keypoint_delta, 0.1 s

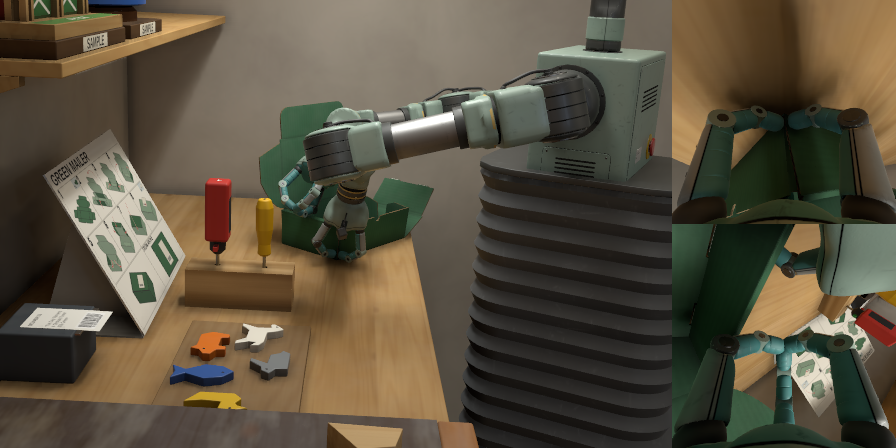R -67 478 1788, -43 68 -59, -40 -73 -55, 0, tips 0 -7 133, 6 3 134, -7 4 134. L 29 571 1773, -13 95 28, -91 -1 -41, 8, tips 0 14 131, 8 -5 130, -11 -7 131. Base. Camera 1438, 1 27 96, 100 -5 0

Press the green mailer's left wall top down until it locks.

R501514499500499500500499500t500502498i495499497m505497496 L501499500507500504492500497t499495496i496502498m510505491 B500500500
